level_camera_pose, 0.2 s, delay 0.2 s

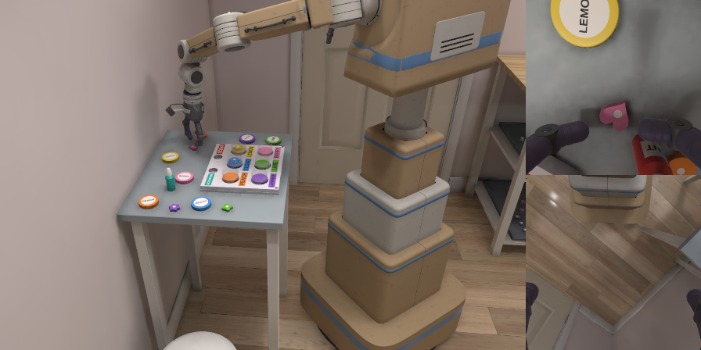R 267 463 1553, 0 100 0, -85 0 -53, 126, tips 0 -74 146, 0 74 147. L -244 755 1367, -7 100 -5, -51 0 86, 37, tips 0 27 130, 0 -27 131. Base. Camera 1559, -1 54 84, 100 2 0
R567616638500600500415500447126t500500500i500500500 L439689592493600495449500586037t500500500i500500500 B500500500

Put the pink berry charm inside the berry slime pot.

L439693592493600495450500586037
